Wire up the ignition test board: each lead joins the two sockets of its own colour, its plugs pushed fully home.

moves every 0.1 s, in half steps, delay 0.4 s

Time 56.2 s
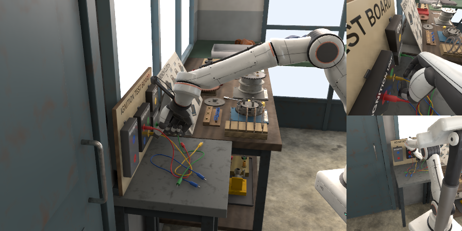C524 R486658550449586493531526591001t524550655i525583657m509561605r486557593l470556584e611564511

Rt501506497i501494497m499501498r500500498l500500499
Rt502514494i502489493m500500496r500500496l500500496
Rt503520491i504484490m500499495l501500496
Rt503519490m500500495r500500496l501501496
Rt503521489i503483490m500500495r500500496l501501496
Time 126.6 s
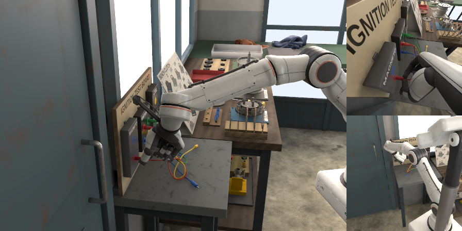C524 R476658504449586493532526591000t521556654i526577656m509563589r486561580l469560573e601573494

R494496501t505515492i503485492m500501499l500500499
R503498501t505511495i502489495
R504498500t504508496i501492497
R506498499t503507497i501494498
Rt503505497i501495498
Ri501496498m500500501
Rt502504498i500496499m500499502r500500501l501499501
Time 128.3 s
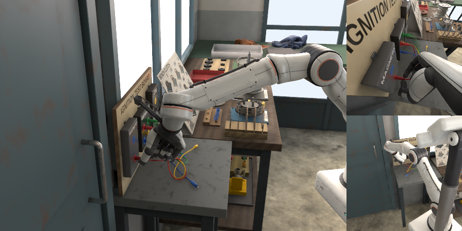C524 R477658504449586493531526592005t524548656i525585656m509562597r486559586l469557579e603571494

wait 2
R501496502i500500499
R503494501
R506488503
R513482502
R523478501
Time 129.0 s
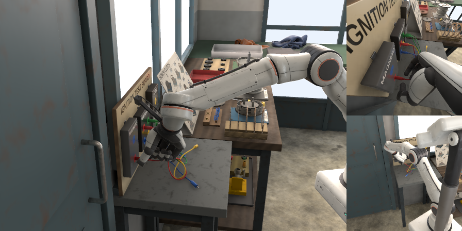C524 R477658504449586493531526592015t524541655i524593657m509562605r486557594l470555585e603571494

R536478499500502500500
R551474503502508499500
R563472512504514498500
R569476529504522495500
R570482544506530495500
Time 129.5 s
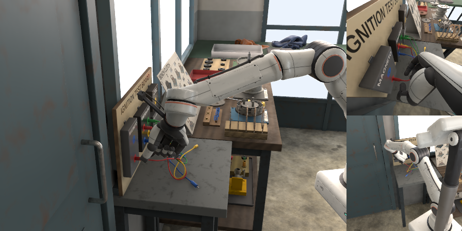C524 R481654504449586493531526591016t524541655i524593656m509562605r486557594l470555585e606569495

R561492556508534494500
R554498564510534493500
R545506569510534493500
R540510572508534494500
R536516574509534495500
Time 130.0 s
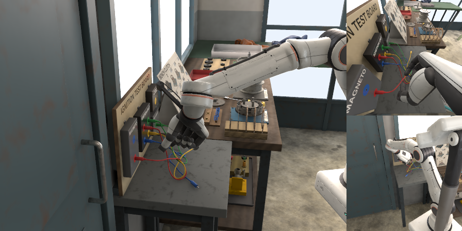C524 R498648512451587506548522585016t524541655i524593656m509562605r486557594l470555585e615561496

R533520576509536495500
R529524573510534493500
R526528572510534493500
R524534573509534495500
R522536568509534495500
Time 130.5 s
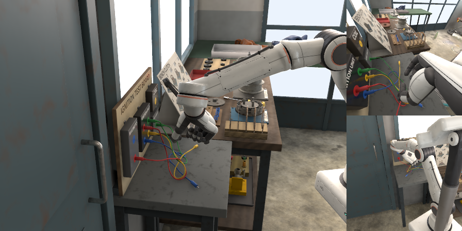C524 R510651532460588527573513567016t524541655i524593656m509562605r486557594l470555585e613562499

R521544566509534495500
R517552559509532495500
R514554545507528496500
R510550528507522496500
R508538516504514498500
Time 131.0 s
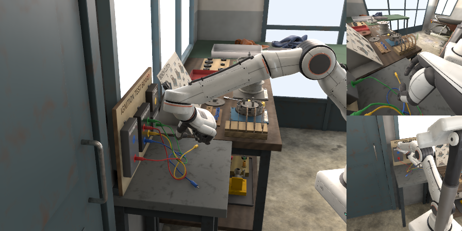C524 R517660553477586544591504541016t524541655i524593656m509562605r486557594l470555585e603570505

R505524504
R503510501501500502500
hold
hold
hold
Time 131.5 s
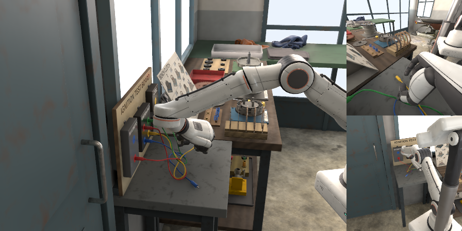C524 R521673562489585552598499521016t524541655i524593656m509562605r486557594l470555585e592583511

hold
R505504513
R509512527
R511520535
R511522530
R508524520
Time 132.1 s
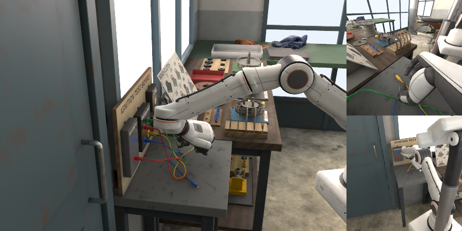C524 R521673562489584553598500521016t524541655i524593656m509562605r486557594l470555585e592583511

R505524509
R504522503
R503516501
R502506499
hold
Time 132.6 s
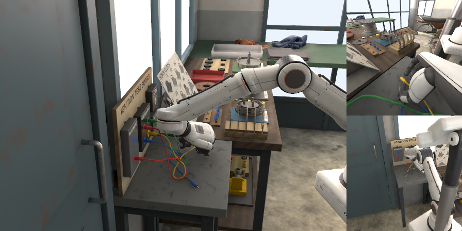C524 R523679569489584552598500521016t524541655i524593656m509562605r486557594l470555585e592584514

hold
Rt500505500i500496501
hold
hold
Ri501495500
Rt500501500
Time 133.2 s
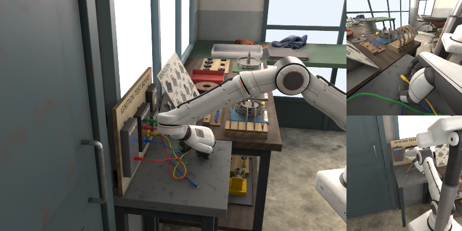C524 R523683570489584553598500521015t525541654i524593656m509562605r486557594l470555585e591586514

Rt500502500i501495500
Rt499502500i500496500
R503500501t499503500i500496500
Rt499503500i500496500
Rt499499500i500495500
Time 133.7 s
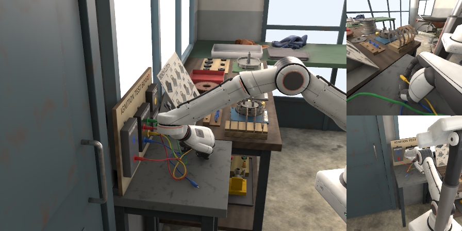C524 R523683570489584552598500521007t525546654i526586656m509562605r486557594l470555585e591586514

Rt500500499i500499499l500500499
Rt500503499i500498498m500500497r500500497l500501497
Rt501506498i501497497m500499495r500500496l501501496
Rr500500496
Rt500505499i501495499m500500495r500500496l501501496
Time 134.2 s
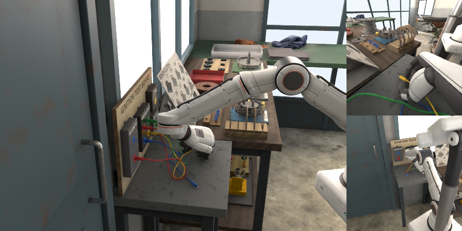C524 R523683570489584552598500521003t525547654i526581657m509562605r486557594l470555585e591586514

Rt500502500i500497499m500500495r500500496
Rt500501501i500498500r500500496l500501497
Rt500502500i500497499m500500496r499501496l500501497
Rt500503500m500501497l500501497
Rt500504499i501496498m500501496r500501497l500501497
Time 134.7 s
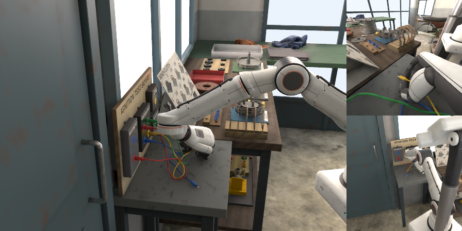C524 R523683570489584552598500521000t525550653i526581656m509561599r486557588l470557579e591586514

Ri501495498m500501497r500501497l500501497
Rt500505498m500501497
Rm500501497r499502498
Ri501494498m500501498l500500499
Rt501505499r500502498
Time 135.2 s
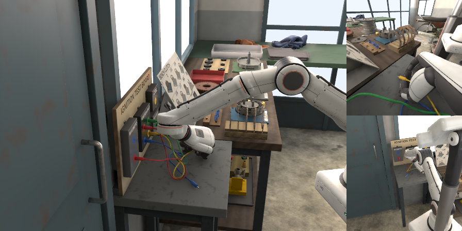C524 R523683570489584552598500521000t525550654i526581656m509562593r486558583l469559575e591586514

hold
R500496500
R500490500
R501478502
R501464502t501503500i501496498
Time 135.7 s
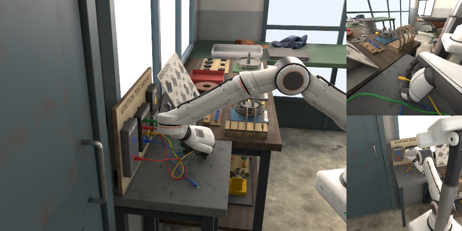C524 R523683570489584552598500521000t524550653i526580657m509564589r486560580l469559573e591586514

R499450503498494501500i500497498m500500502r499500502l501499502
R497434504496484500500m500499504r500499503l501499503
R495426507494476501500r500499503
R492426511495470503500i501495498
R490432512495466503500t501504499m500501499r500500499l501500500
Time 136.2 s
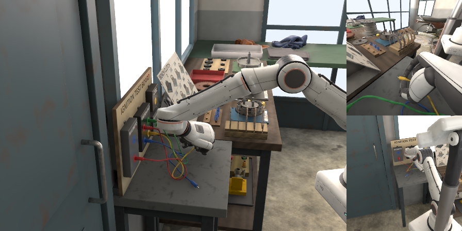C524 R522677570488585552598500522000t524550654i526580657m509564589r486561579l469559572e592584514

R489438510493466504500t501505498i501494497m500501498r499501498l501501498
R489446510493466504500m500501497r499501497
R489452513493466504500t501506498i501493497l500501498
R489456513493468504500t501505498i501494497r500501498
R487460514493468504500t501506498m500500499
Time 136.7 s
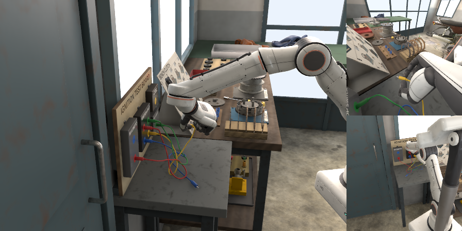C524 R519659572474587542588504547000t524550654i526580657m509563592r486560582l469558575e604570513

R486462512493466504500
R484466513493466504500
R482468514493466504500
R482474514491466505500
R481476515491466505500
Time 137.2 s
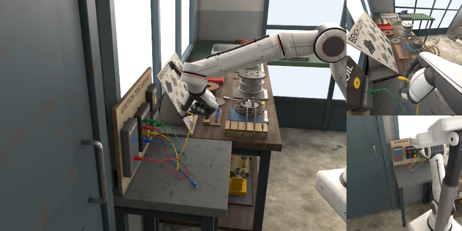C524 R514647574460589525569511572000t524551654i526580657m509564590r486561580l469559573e616560514

R478478514493466504500
R473478514493466504500
R470480516491468505500
R465484516493470504500
R464488514496472505500
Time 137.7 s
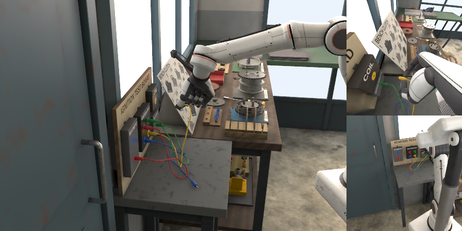C524 R508640577453588503541519589000t524551654i526580657m509564589r486561580l469559573e625556516

R469492509496482505500
R474496507496492502500
R482498505t501505498
Rt502503499i501496498
Rt501502499i500497498m500500502r500500501l501499501
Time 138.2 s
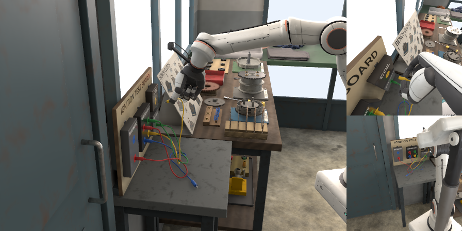C524 R498636580453587484514525596000t524551654i526580657m509564589r486561580l469559573e624557520

R504498498501500502500m500499503r500499503l501499502
Ri501497498m500499504l501499503
Rr500499503
hold
R502498499501500506500
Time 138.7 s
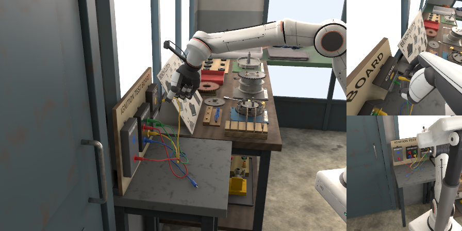C524 R495636581453586483513526596001t524550654i526580657m509564590r486561580l469559573e621559522

R497500499503500519500m500500501l501499501
R496502497504502525500
R497502495505502527500
R497502495505500522500t501504499i500496498l500501499
R495500498i500495498m500501498r500501498
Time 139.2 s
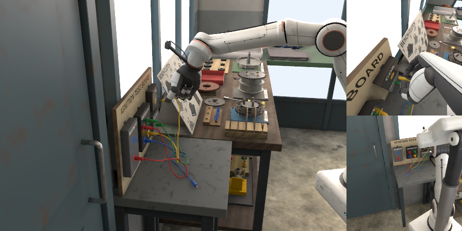C524 R494636581449584483511526596000t524550654i526580657m509563593r486559584l469558576e622558522

R494498501t502505499m500501497r500501497l500501498
R494498501t501504499m500501497r500501497l500501497
R496498500t501503499i501497498m500500499r500500499l501500499
R497498499m500499501r500500501l501500501
R500498500m500499503r500499502l501499502
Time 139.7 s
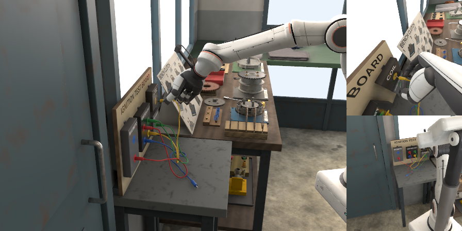C524 R491636580435575486507524597000t524550654i526580657m509563593r486560583l469558575e628555520

Rl501499502
hold
hold
R502500499500500504500t501505498i501494497m500500501r499500501l500500501
R502502499502500508500t501508497i501491496m499500500r499500500l500501500
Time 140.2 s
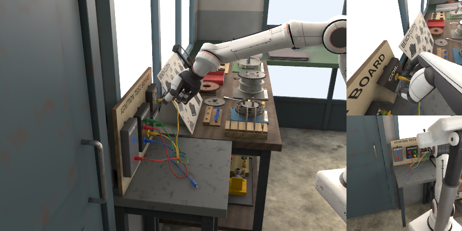C524 R490636580436575486508524597000t524550654i526580657m510563593r486560583l469558575e626556520

Rt501509497i501490495m500501498r499501498l500501498
R502500499t502509497m500501496r500501497
R499498498r500501497l500501497
R497498499m500500497r500501498
R496498500r500501498
R493498499
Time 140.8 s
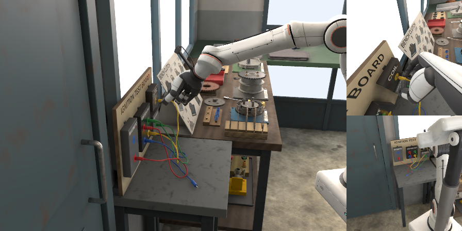C524 R490637580433573487507524597000t524551654i526579657m509563594r485560583l469558576e627555520

Rt502510496i502489494
Rt503512495i503487493m500501500
Rt503514494i503486492
Rt503516493i503484491
Rt503518492i503482490
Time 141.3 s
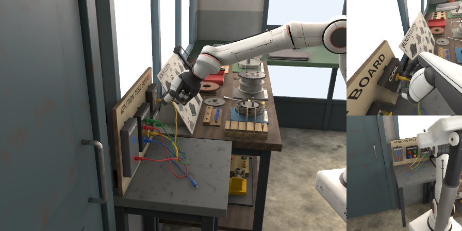C524 R489637581433573487507524597000t524551654i526579657m509563589r486561580l468559573e626556520

R499496498500498500500t503514494i503486492
Rt501504498i501495498
R502498499t500499500i501500500
Rt500498500i500501500
Rt500498500i500502500
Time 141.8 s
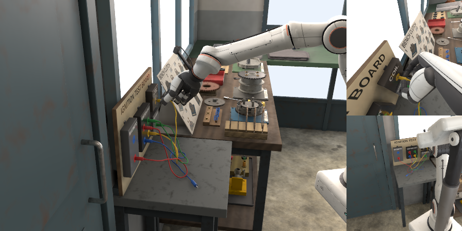C524 R489637581433573487507524597000t524552653i526579656m509564589r486561580l468559573e626556520

R504496498498508492500
R508496498496514484500
R510496497494516480500
R511498499494518480500
R508500498494518480500t501500500i500502500m500499505r500499502l501498503
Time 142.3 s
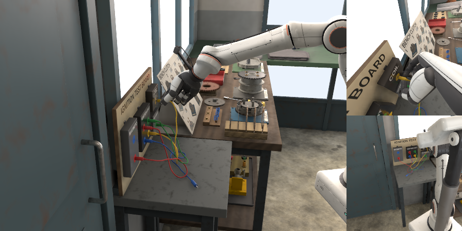C524 R489637581433573486506524597002t523549654i526581657m509564589r486561580l468559573e626556520

R508500498494516480500
R506498499496510488500r500499502l500499502
Rr500499502l500500501
hold
hold
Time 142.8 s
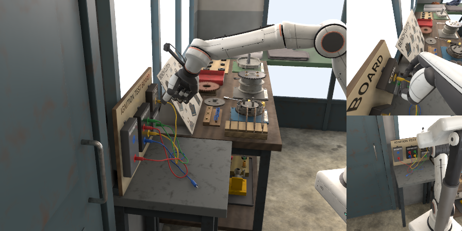C524 R491637581444583492525526593003t524549654i526582657m509564590r486561580l469559573e619560521

Rt500503501i500497500m499499511r500498511l502498509
Rt500505501i500495500
Ri500495500
Rt500499500i500495500m500500503
Ri500495500
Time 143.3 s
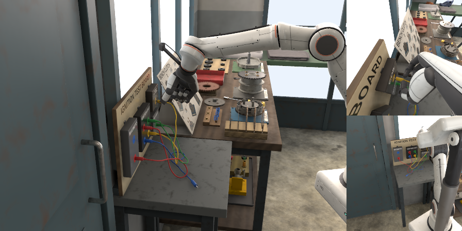C524 R492637581449585493531526592004t524549654i526584657m509563594r486559584l469557576e617561521

Rt500500499i500499499
Rt501505498i501498498m500500498r500500498l500500499
Rt501506498m500500496r500501496l500501497
Ri500497499r500500496
Rm500500496r500500496l501501497
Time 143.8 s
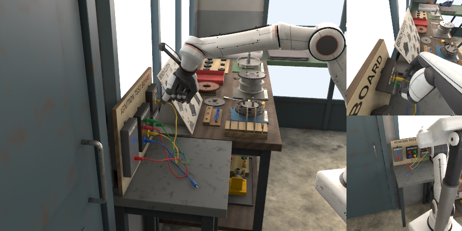C524 R492637581449585493531526592000t524550655i526578657m509562605r486557594l470555584e617561521

R499496498t500505498i500496498m500500496r500501496l500501497
R493496499t501506498i501495498m500500496l500501497
R489496501m500500496r500501497l500501497
R489496501
R487496500
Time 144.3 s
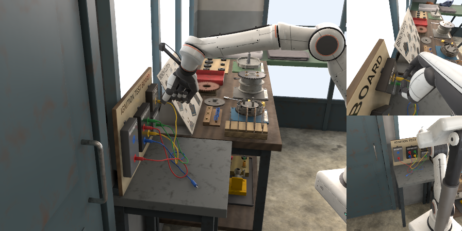C524 R492637581449585493531526592000t524552654i526578657m509562600r486557589l470556581e617561521

R484498499t502507497i501494497
R486500498m500500501l501499501
hold
Rt503507497i501493497
R493498499t503508497i501492497
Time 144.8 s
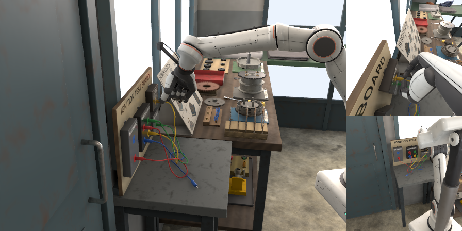C524 R490637581448585493531526591000t523553654i526578656m509562596r486558586l470558577e615563521

hold
Rt504509496i502491496l500500499
hold
Rt504510495i502490495m500501499r499501499
R497498499t504511495m500501497r499501498l500501498
R502498499t503509496i501491496m500500496r500501497l500501497
R506498499t503507497i501493497m500500496r500501496
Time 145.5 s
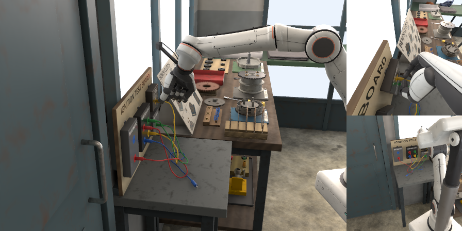C524 R490637581448585493531526591000t523553654i527578656m509562597r486558585l470557577e614563522

R506498499t502505498i501495498m500501496l500501497
Rt502504498i501496498r499501497
Ri500497499
Rt501503498m500500501r500501500l501500500
Rt501503499i500498500m500499502r500500502l501499502
Rt501502499m500499504r500499503l501499503
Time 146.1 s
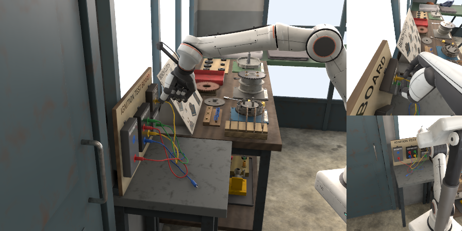C524 R490637581448585493531526592000t524553655i526578656m509563591r486560581l469558574e615562521

Rm500499504r500499504l501499503
R504498498m500500504r500499503l501499503
Ri500499499m500500503r500499503
R504498498t500502499m500500503l501499502
Rr500500502
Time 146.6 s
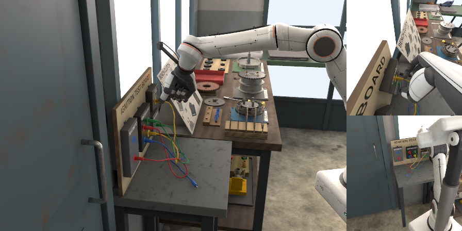C524 R490637581449585493531526592000t525552655i526578657m509562593r486559583l469558575e615562521

Rm500500502l501500501
Rl500500501
Rt500501500i500499500
Rt501500500i500499500m500500499r500500499l500500499
Rt500499500i500501500
Rt500498500i500502500
Rt500497500i500503500
Rt500496500i499504500m500500501r500500501l501500501
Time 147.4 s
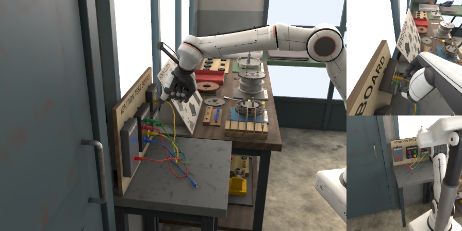C524 R491637581449585493531526592000t525553655i526578657m509562597r486559587l469556579e615562521

Rt500492500i499509500m500500503r500500503l500500502
Ri499508500r500498504l501498504
Rt499496500i499506500m499500503r500498504
Rm499500503r500499504l501499503
Rm500500503
Rm500500503r500500502l500501502
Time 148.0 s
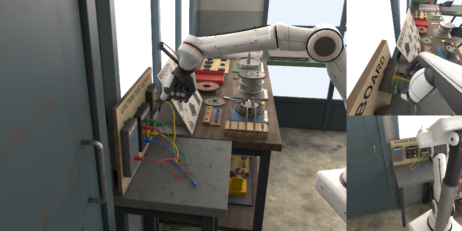C524 R491637581449585493531526592007t525546655i525586657m509562599r486558588l469556579e615562521

Rm500500503r500500502
R502496499m500500503
R504490500
R510484502
R519480497
R530480489500496500500
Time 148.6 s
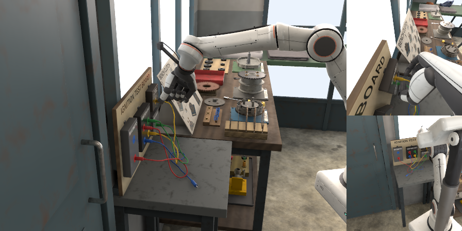C524 R490637581449585493531526592011t524544655i525590657m509561604r486557594l470555584e615562521

R537482481500488500500
R543486475500480500500
R545490470502472499500
R543492462503466501500
R541494458501464502500
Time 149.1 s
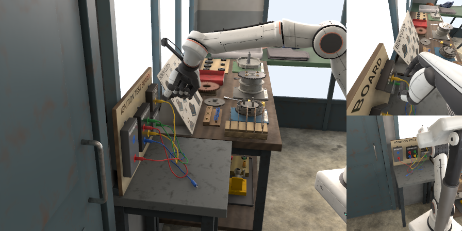C524 R495633579449585492528526592011t524544655i525590657m509561605r486557594l470555584e619560520

R539500457501464502500
R534502457502466504500
R532504457502464504500
R529506456504464503500
R527510457504464503500
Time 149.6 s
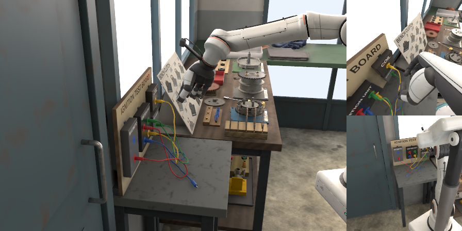C524 R506631569452585479500524597011t524544655i525590657m509561605r486557594l470555584e636551516

R524512456503464505500
R522514455504464507500
R519516454504466507500
R516518453504466507500
R514520454504464507500
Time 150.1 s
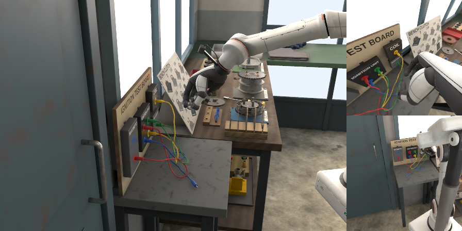C524 R514633556458585466467520592011t524544655i525590657m509561605r486557594l470555584e648547512

R514522454504464507500
R512524453504464507500
R510526454505464509500
R506530454506464511500
R504532455506466511500
